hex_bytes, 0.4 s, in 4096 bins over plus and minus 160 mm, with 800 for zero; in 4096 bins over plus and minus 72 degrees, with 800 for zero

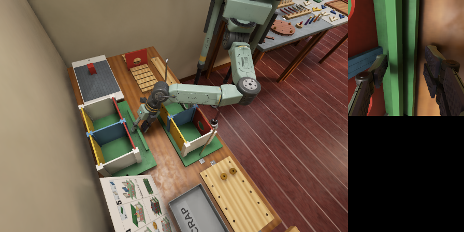R -120 740 396, -42 87 -23, 77 48 41, 50. Base. Camera 771, 6 84 54, 100 -7 0

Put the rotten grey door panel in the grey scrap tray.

80A80154C81F80380E94B800800800
